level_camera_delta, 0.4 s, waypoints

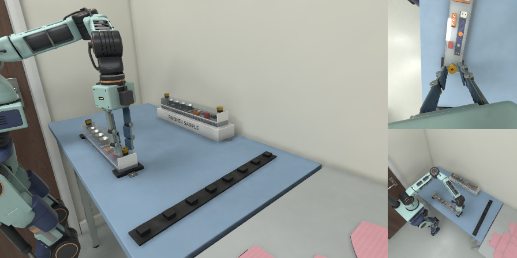R -219 273 631, 0 100 0, 49 0 87, 33. Base. Camera 355, -2 34 94, 100 4 0

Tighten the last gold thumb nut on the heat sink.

R499500499500409500500
